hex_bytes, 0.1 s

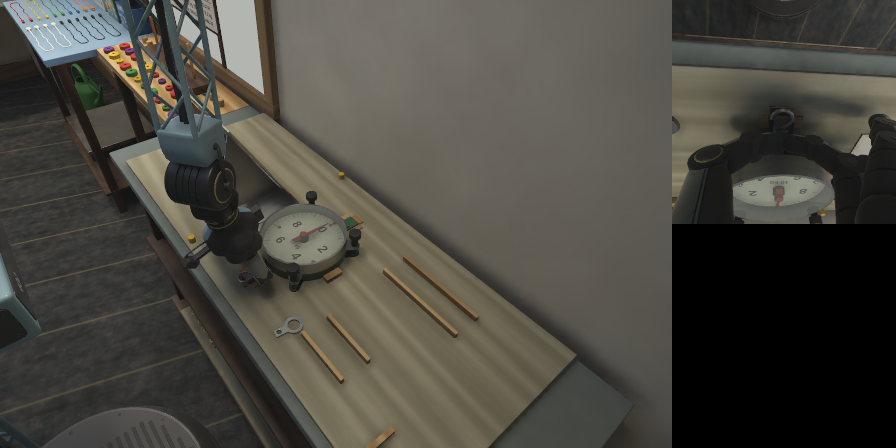R -163 685 589, 15 97 21, -63 -7 78, 0, tips 0 -13 158, 30 113 166, 0 8 160, -30 113 166. Camera 722, 1 69 72, 100 -1 0

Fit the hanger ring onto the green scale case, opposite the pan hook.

7F880B7CB800800800D718007E980A8008197E780081A7FC8008197EC
